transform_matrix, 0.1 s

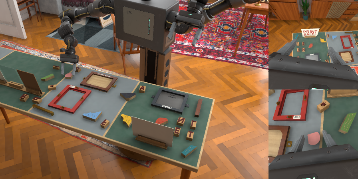R 452 -330 36, 60 30 -74, 44 -90 0, 63. L 378 383 448, 68 -4 -74, -9 -100 -3, 110. Base. Camera 1334 754 959, -66 -43 -62, -55 84 0
right matrix: 0.665 0.442 0.602 0.452 0.325 -0.897 0.299 -0.330 0.673 -0.003 -0.740 0.036; gripper: 0.063
left matrix: 0.732 -0.089 0.676 0.378 -0.088 -0.995 -0.035 0.383 0.676 -0.034 -0.736 0.448; gripper: 0.110
base: 0.000 0.000 0.000

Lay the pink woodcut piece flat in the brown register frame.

right matrix: 0.664 0.441 0.603 0.453 0.325 -0.898 0.297 -0.331 0.673 -0.001 -0.740 0.029
left matrix: 0.731 -0.088 0.677 0.378 -0.089 -0.995 -0.034 0.383 0.676 -0.035 -0.736 0.448
